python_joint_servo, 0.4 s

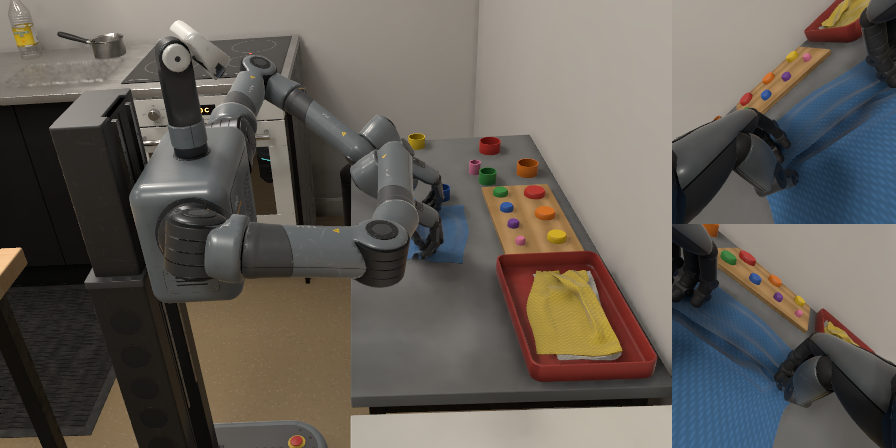R joints 81 18 -70 91 -136 94 -90, 484 142 21, 0 0 -100, 100 -10 0, 0, tips 18 48 119, 24 55 124, 6 57 125, -13 50 121. L joints 11 101 -32 132 51 -41 57, 509 325 17, 1 0 -100, -100 9 -1, 25, tips 17 -23 123, 26 -72 125, 6 -57 125, -13 -48 121. Torso joints 543. Base. Camera 354 -1098 829, -4 86 -51, 100 1 -7
right.servo_j([1.410, 0.316, -1.223, 1.581, -2.368, 1.632, -1.568])
right.gripper.move(0.000)
right.move_thumb(0.018, 0.048, 0.119)
right.move_index(0.024, 0.055, 0.124)
right.move_middle(0.006, 0.057, 0.125)
right.move_ring(-0.013, 0.050, 0.121)
left.servo_j([0.198, 1.767, -0.552, 2.296, 0.890, -0.712, 1.001])
left.gripper.move(0.025)
left.move_thumb(0.017, -0.023, 0.123)
left.move_index(0.026, -0.072, 0.125)
left.move_middle(0.006, -0.057, 0.125)
left.move_ring(-0.013, -0.048, 0.121)
torso.move(0.543)
base.move(0.000, 0.000, 0.000)

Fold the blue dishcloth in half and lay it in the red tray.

right.servo_j([1.407, 0.312, -1.228, 1.579, -2.370, 1.631, -1.566])
right.move_thumb(0.022, 0.072, 0.105)
right.move_index(0.022, 0.033, 0.114)
right.move_middle(0.006, 0.043, 0.119)
right.move_ring(-0.013, 0.049, 0.121)
left.servo_j([0.192, 1.771, -0.554, 2.296, 0.892, -0.708, 1.003])
left.gripper.move(0.000)
left.move_thumb(0.022, -0.064, 0.107)
left.move_index(0.024, -0.048, 0.118)
left.move_middle(0.006, -0.043, 0.119)
left.move_ring(-0.013, -0.056, 0.121)
